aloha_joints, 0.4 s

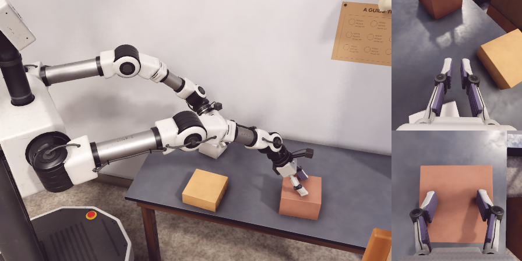R joints 98 8 39 -41 -31 -118, 828 -429 103, 47 -40 -79, -64 -76 0, 65. L joints 103 -19 55 82 -50 60, 698 -114 124, 14 -81 -58, -98 -17 0, 13. Torso joints 414. Camera 30 -1159 1170, 36 69 -62, 88 -48 -2
[1.793, -0.327, 0.966, 1.424, -0.875, 1.040, 0.14, 1.707, 0.148, 0.680, -0.711, -0.546, -2.065, 0.67, 0.414]

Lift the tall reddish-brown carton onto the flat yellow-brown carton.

[1.787, -0.326, 0.955, 1.416, -0.875, 1.049, 0.14, 1.723, 0.134, 0.744, -0.737, -0.519, -2.028, 0.67, 0.414]
